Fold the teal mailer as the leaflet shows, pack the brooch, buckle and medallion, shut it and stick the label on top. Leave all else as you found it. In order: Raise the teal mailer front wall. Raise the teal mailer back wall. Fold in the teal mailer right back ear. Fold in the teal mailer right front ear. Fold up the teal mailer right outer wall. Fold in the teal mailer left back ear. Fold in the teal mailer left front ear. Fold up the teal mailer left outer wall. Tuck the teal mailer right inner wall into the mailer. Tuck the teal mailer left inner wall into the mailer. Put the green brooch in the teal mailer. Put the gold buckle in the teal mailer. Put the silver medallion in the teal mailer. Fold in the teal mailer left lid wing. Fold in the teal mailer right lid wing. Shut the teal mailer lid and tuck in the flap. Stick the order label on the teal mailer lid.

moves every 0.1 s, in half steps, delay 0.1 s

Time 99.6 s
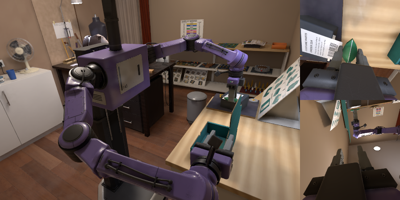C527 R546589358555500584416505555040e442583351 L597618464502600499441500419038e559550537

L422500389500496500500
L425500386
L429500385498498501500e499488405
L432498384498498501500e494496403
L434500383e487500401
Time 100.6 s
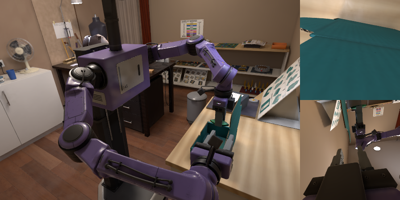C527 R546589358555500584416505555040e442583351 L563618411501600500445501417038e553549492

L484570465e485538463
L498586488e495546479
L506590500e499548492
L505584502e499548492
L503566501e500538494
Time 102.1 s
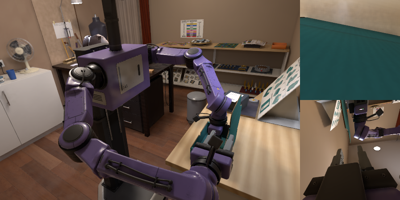C527 R546590358555500584416505555040e442583351 L560640404502600499446500416047e551559486

L500384506
L509402526
L523428555503498501500
L537460589503496501500e530468587
L548484615501494502504e536484610
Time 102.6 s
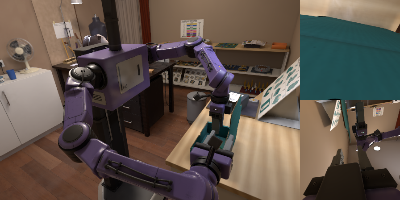C527 R546590358555500584416505555040e442583351 L562617411502600499446500416047e554547496

L555498629501494502500e534494622
L556502633501494502500e523496623
R497500499 L555502629503494501500e513500618
L553502630503494501504e504506617
L554502632503494501500e496506616
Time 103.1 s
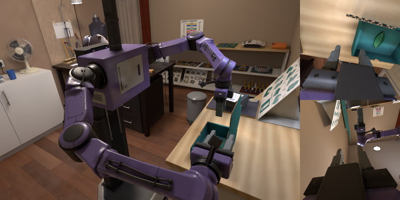C527 R546589358555500584416505555040e442583351 L575616440502600498450499413056e560546525

L556502633503494501500e489514614
R501498502 L556500633502494499500
L556502633502492499505
L556502631503492501500
R500500500 L556502631503494501500e467522588
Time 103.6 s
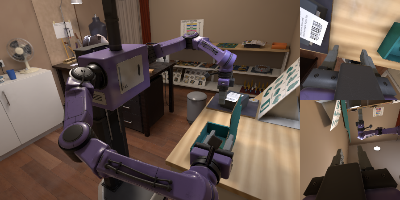C527 R546589358555500584416505555040e442583351 L588617470502600498455499411060e555549550

L556502631503494501500e465530582
L556502631500494500504
L555502634500494500500
L555502634502494499503
R500500500 L554500632503492501500
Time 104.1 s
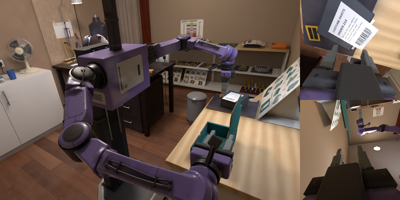C527 R546589358555500584416505555040e442583351 L601617500502600498459499409068e546555567

L554504627
L548518608500494500500
L538528586502496499503
L520524552
L508512525
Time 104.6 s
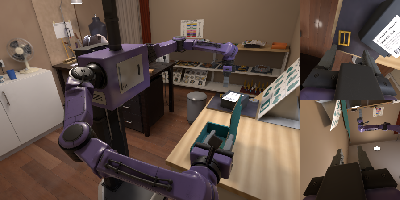C527 R546589358555500584416505555040e442583351 L613620526501600499463499407070e542557573

hold
hold
L499500498
hold
hold
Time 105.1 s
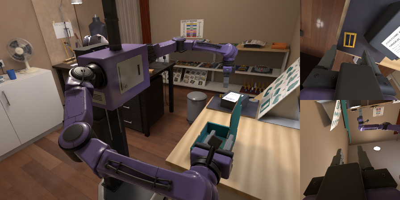C527 R546589358555500584416505555040e442583351 L613621527501600499463500407070e542557573

L502532499500502500500
L502564499500504500500
L502588499500504500500
R500500500 L503588501
L500574500e510518492
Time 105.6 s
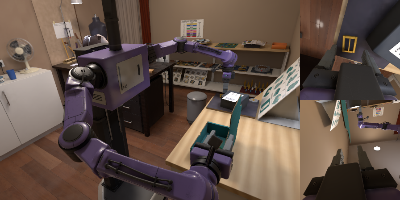C527 R546589358555500584416505555040e442583351 L614635527501600500461500408070e544559571

R500500500 L499556503
L499532503
R500498500 L500512500
hold
hold
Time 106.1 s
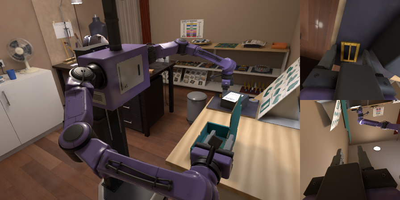C527 R546589358555500584416505555040e442583351 L613642527501600499461500408070e545561570

L500500500500500500461
L500500500
hold
hold
L500492500
L500454500
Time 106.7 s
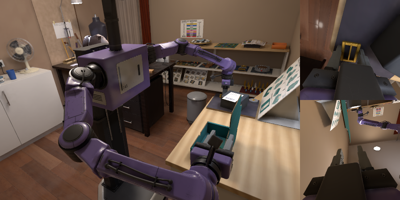C527 R546589358555500584416505555040e442583351 L613642527501600500461500408045e545561570

L500408500
L498378501
R498500501 L496378501
L497418503
hold
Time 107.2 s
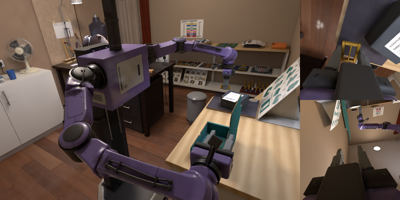C527 R546589358555500584416505555040e442583351 L613620527502600499461500408045e542557573

L501494502
L502500499500500500500
hold
L495498491500504500500
L478498455500518500500
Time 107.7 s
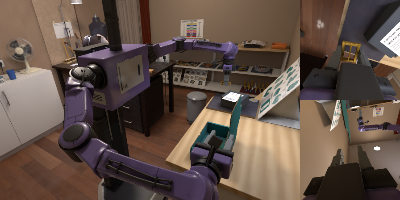C527 R546589358555500584416505555040e442583351 L613618527502600499461500408045e542557573

L459500413500532500500
R499500498 L446500381500542500500
L442498374500546500500e527492467
L442498374500548500500
L443500378500546500500
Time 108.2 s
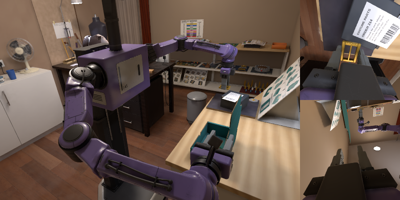C527 R546589358555500584416505555040e442583351 L603618505502600500436501423045e547555567

R501500502 L443500378500546500500
L442500376500546500500
L442500374500546500500e537490428
L442498374500546500500
L442500374498546501500
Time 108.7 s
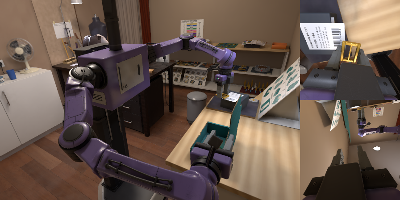C527 R546589358555500584416505555040e442583351 L589618476502600500412502452045e556551550

L442498376498546501500
L442500376498546501500e522494399
L442498376500546500500e517504397
L442500376499546498500
L442500376499546498500
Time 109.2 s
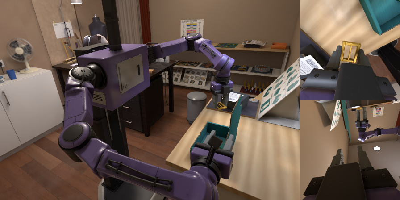C527 R546589358555500584416505555040e442583351 L575618447501600500401501488045e560550526

L442498376497546499500e495508387
L442498374498548501500e486512386
L444498375500548500500e477518383
L444500375499546498500e466520378
L444500375499546498500e455522382
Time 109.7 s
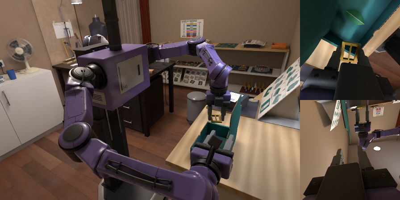C527 R546589358555500584416505555040e442583351 L561618418501600500404501526045e556553498

L446504381497544499500e447522389
L455518399497536499500e447528406
L468540426497526499500e456538426
L486566458497516499500e472546457
L499586484e486548477
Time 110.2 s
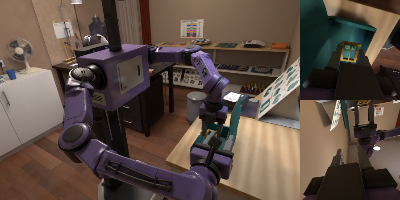C527 R546589358555500584416505555040e442583351 L550623394501600500416501554045e545560477

L504594499e494550494
L506584500e492546496
L502566499
L500550500
R498500501 L503528501
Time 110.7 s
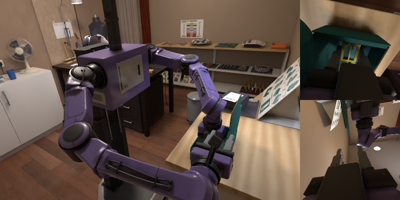C527 R546589358555500584416505555040e442583351 L550642393501600499417502555045e542570475

L503512501500500500510
L503502501500500500509
hold
hold
L501492502
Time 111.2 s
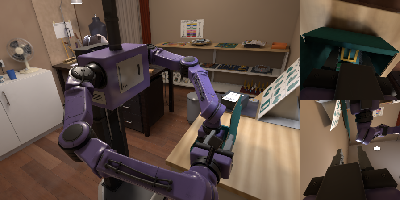C527 R546589358555500584416505555040e442583351 L550644393501600499417502555054e542570475

L501460502
R501500502 L501420502
Re499500498 L499394503e512448511
L499388504500498500500e512444515
L510402522500492500500e521450529
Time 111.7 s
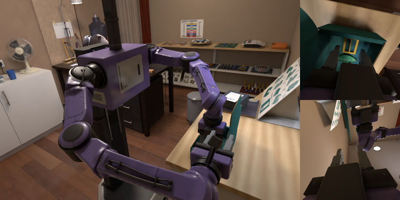C527 R546589358555500584416505555040e442583351 L550630393502600498416502555054e545561478

L525422542498484501500e533454552
L544454574496474499500e550466582
L561480597494466500503e556478608
L569496614492462501500e554486621
L572500617492460501500e544490627
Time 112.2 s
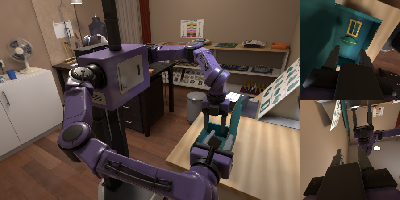C527 R546589358555500584416505555040e442583351 L559616408503600495408505539057e556553497

L570500618492460501500e532490629
R499500498 L571500615491460499500e521494622
Re499508503 L570500616491460499500e513498623
L571500615491460499504e502502616
L577500613492460501500e494502606
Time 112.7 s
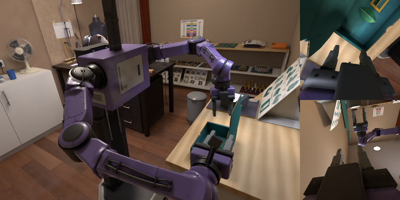C527 R546589358555500584416505555040e442584351 L576616434507599488401508507057e561552526

L582498609492460501500e488506599
L590500602493460498500e486508581
L596500594493460498503e485510567
L603500589493460498500e486510551
L605498589491460499500e486510545
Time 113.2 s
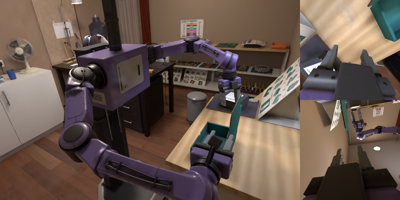C527 R546589358555500584416505555040e442584351 L597616458512598484404508474064e558554545

L603498589491462499500e488512538
L602496587491462499503e492510526
L602498587493462498500e492506520
L602498587492462496500e496508512
R500500500 L602498587492460496500
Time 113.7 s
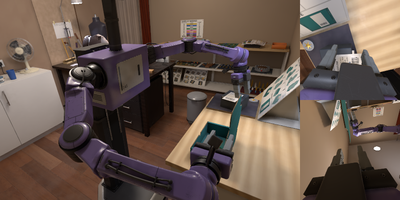C527 R546589358555500584416505555040e442584351 L621616479518597482417505445067e556556551

L602498587490460497500
L604498587490462497500
L601500586490462497504
L589512573492468496500
L570530556495474498500
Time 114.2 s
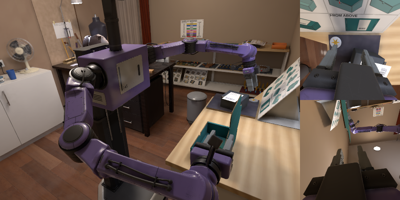C527 R546589358555500584416505555040e442584351 L646615499525595481438501422071e558558546

L543560532497484499500
Re500498500 L520576510e507540477
L506560500501498497500
hold
L499504498
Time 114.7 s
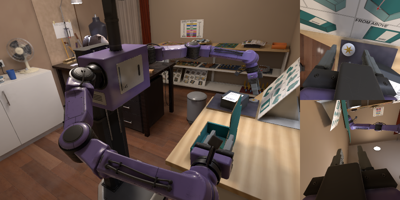C527 R546589358555500584416505555040e442583351 L653628505527595482446500416071e559564541

hold
hold
L495530504501500504500
R500500500 L488560508504500505500
L488572508504500505500
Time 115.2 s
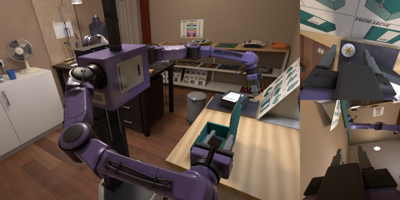C527 R546589358555500584416505555040e442583351 L652631506526595483446500416071e559566540

L495558504
L498534501
R500500500 L501514502
hold
R498500501 L500500500
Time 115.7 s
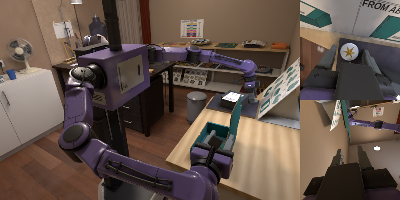C527 R546589358555500584416505555040e442583351 L652641506525596484446500416071e560569538

hold
L499500498500502500461
hold
L500498500500500500500
hold
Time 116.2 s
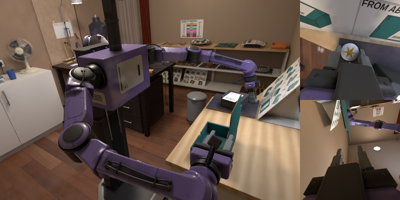C527 R546589358555500584416505555040e442583351 L652641506525596484445500416048e560569538

L500474500
L498430501
R500498500 L497390503
L495372504e496452527
L497396503
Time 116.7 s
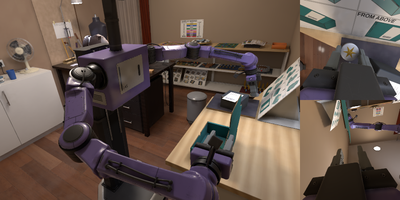C527 R546589358555500584416505555040e442583351 L651624507525595484445500416048e559562543

L500442500
L500482500
hold
hold
hold
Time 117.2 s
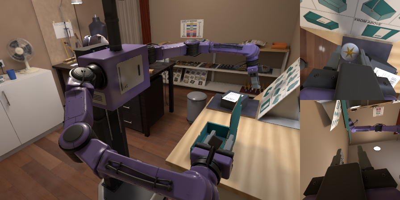C527 R546589358555500584416505555040e442583351 L651617507525596484445500416048e559559543

L463498466500518500500
L426500432500536500500
L398500408500548500500
L393500406501550502500e482502540
L392500406501552502500
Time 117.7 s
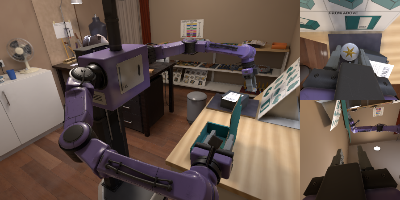C527 R546589358555500584416505555040e442583351 L635617492521596479426501433048e555558552

L394502408501552502500
L397502409501550502500
L396500407501550502500
R500500500 L394500408500552500500e506502487
L394500408500552500500e510506480
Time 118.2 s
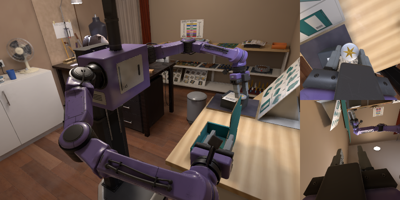C527 R546589358555500584416505555040e442583351 L611617471511596473405502468048e555557553

L394502407500550500500
L396500407501550502500
L399500404501550502500
L403500402500552500500e519500438
R497500499 L410500393500552500500e519504426
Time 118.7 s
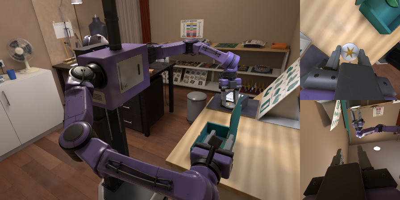C527 R546589358555500584416505555040e442583351 L587617449499596472400502509047e559557543

L419500388500552500500e519506407
L425498382500550500500e514502394
R500500500 L430504384500550500500e507510392
L441518404500542500500
L456538426498532501500
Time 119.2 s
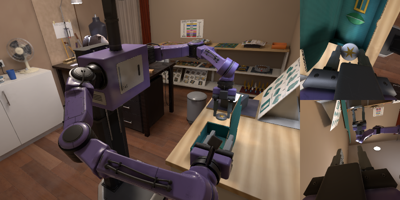C527 R546589358555500584416505555040e442583351 L569618423488596476412501548047e561559519

L477566459497518499500
L494586483e497548478
L504594499
L503590503
L503570503
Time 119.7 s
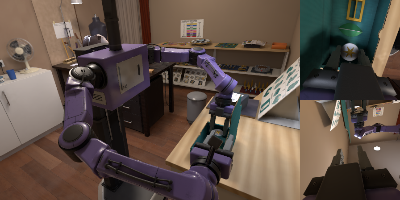C527 R546589358555500584416505555040e442583351 L566637418486596476417502555047e560568512

L503552501
L501528502
L501512502500500500510
L500502500500500500509
L500502500
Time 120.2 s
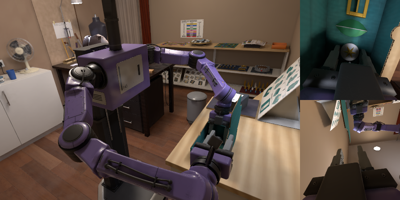C527 R546589358555500584416505555040e442583351 L566644418486596476417502555057e560571511

hold
L500494500
L500460500e503488508
L499420503
R501498502 L501392508
L503386514e506448523
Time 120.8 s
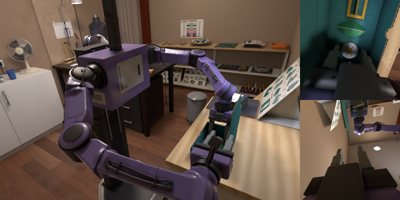C527 R546589358555500584416505555040e442583351 L566635418486596476416502555057e561565513

L508388523497500503500
L517394532493500505497
L533402546486500507500
R501500504 L545410556479502512495e499486577
R514500521 L554416564475502513500e495502584
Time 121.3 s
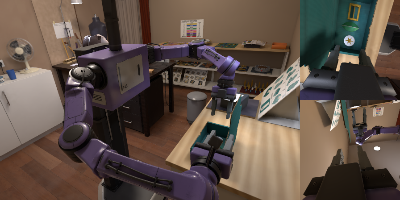C527 R546589358555500584416505555040e442583351 L570610425484594470416503555048e561557526

R524500540 L558422563473502514494
R533500554 L562438546478500510500
R533500554 L567456521484500508497
R533500552499502498500e513510506 L573482485491500505500
R531500546e513514508 L574500462
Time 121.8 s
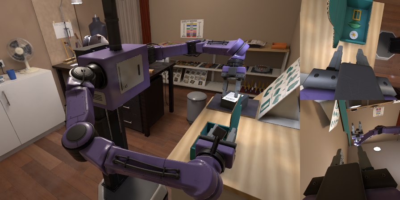C527 R552589368555500584416505554040e444584352 L585595435476585454416506555040e561557533

R521502531e510508505 L550510466
R511500513500500500500 L522506484
R502498506
hold
L501500502
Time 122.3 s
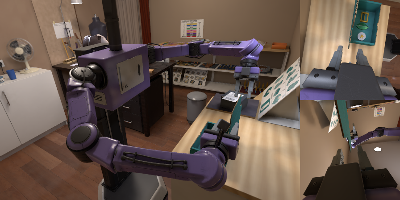C527 R556589373555500584417505555040e446585353 L593596430475585453416506555040e561558526

hold
R499502498 L501502497
R499502498
R497500499
R499500498
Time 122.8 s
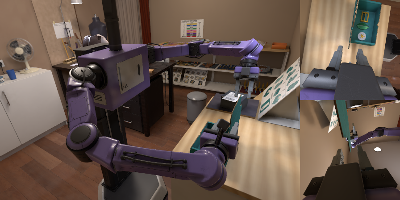C527 R556590373555500584417505555040e446585353 L593596430475585453416506554040e561558526

hold
hold
hold
hold
R513498521 L499514490
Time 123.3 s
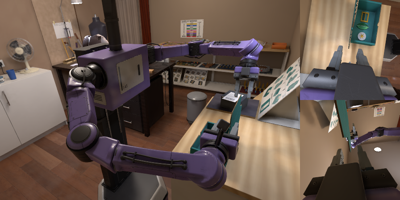C527 R556590373555500584417505555040e446585353 L593596430475585453416506554040e561558526

R528498539500500500495 L495532480500502500497
R538498555 L493544475
R535500553500500500488 L492544475500500500495
R524500538 L488542477
Re508502504 L486538477498498501494e501524489
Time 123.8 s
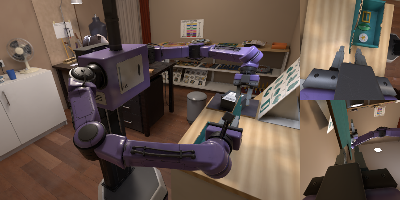C527 R563589383555499584416505555025e451585355 L592604425475585453417506555031e561561522

L490526482500500500500
R497500497500502500475 L495512491500500500475
hold
R501500502 L501502502
hold
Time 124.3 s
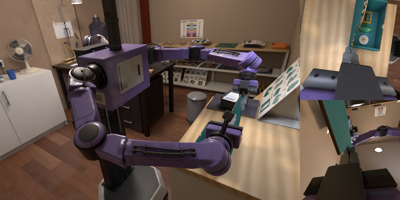C527 R563589383555499583417505555007e450586355 L590608423475585453417506555002e561563521

R501500502497498497500
R495502504487498481500e497512503 L501500502
R490504508474500462500
R488506508468500450500
R486508509465500447500
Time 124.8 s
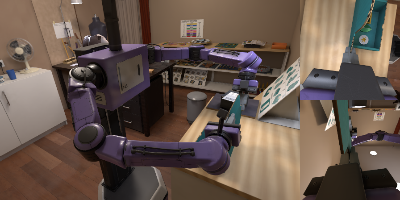C527 R562590384555499583420528553007e449588355 L590608423475585453417506555002e561563521

R488508508465500447500
R487510506465500447500e487524506
R489512506464500445500e489522506
R489514506464500445500e490512501
R489514506464498445500 L499500498
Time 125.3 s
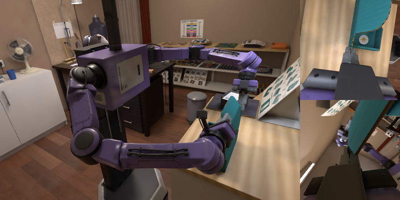C527 R559592386556499583443572539007e446592356 L590608423475585453417506555002e561563521

R491516503465498447500
R492516503465498447500e496506501
R494518502464500445500e494506502
R494518502464500445500e496502499
R496518501465500447500e498504501
